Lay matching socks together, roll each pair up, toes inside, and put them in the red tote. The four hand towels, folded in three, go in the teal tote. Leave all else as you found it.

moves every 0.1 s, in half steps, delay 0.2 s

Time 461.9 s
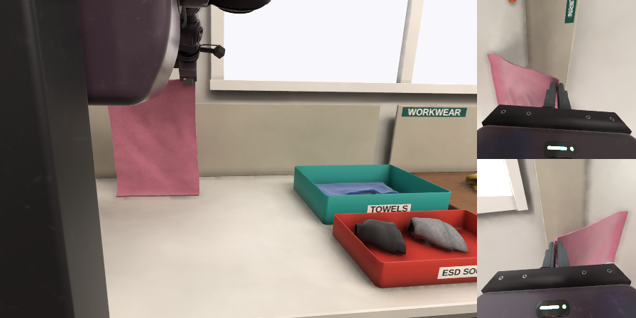C515 R464506495491558581506581442004e537433421 L405506488492558581494419558004e342449406

R507544427494500498500e502510504 L507542427494498498500
R507544427494500498500e498508506 L507542427494498500500
R507546429492500499500 L509546427492500501500e513496509
R507546431490500499500 L509546429490500499500e521476510
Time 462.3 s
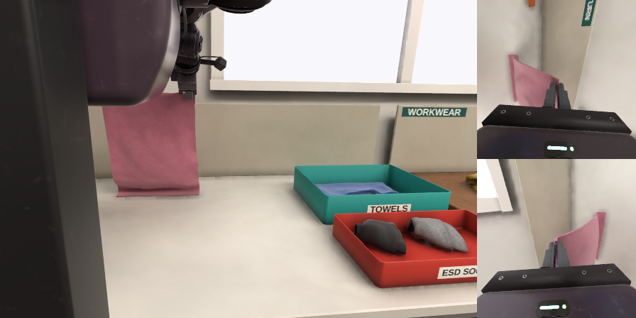C515 R466515482491561578507579439004e538435421 L407515475492562578493421561004e342450406

R507548431490500499500 L507548431490500499500e527468512
R507550429490500499500 L507550429490500499500e535470515
R505550429492500499500 L507550429488498499500e544470519
R505550429490500499500 L507548429488498499500e544484521
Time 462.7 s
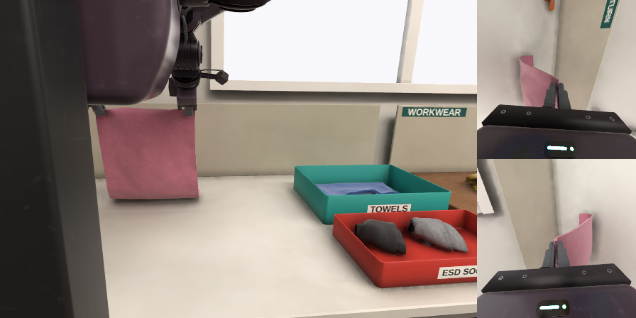C515 R467525467491567574507574433004e537437423 L408526460493567574493425566004e347446409

R507550429486500497500 L507550429486500499500e540502521
R507552429484500497500 L507552429484500499500e538498519
R507552429482500497500 L507552429482500499500e538506519
R505552429482500497500 L507552429482500499500e525522518
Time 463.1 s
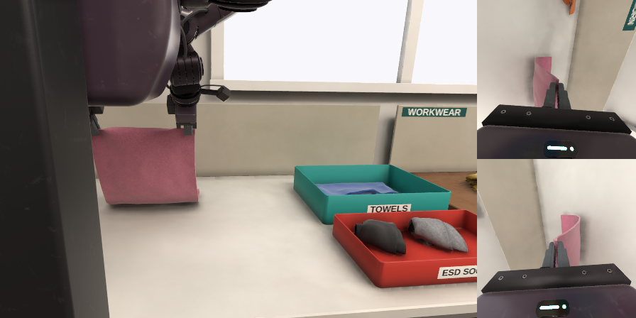C515 R469537452492573568508568427004e531441427 L410537445493573568492432573004e356443413

R505552427482500497500 L507552427482500497500e521536516
R505552429482500497500 L507552429482500497500e517538515
R505552431480500497500 L507552431480500497500e511538511
R505550433478500498500 L507550431478500498500
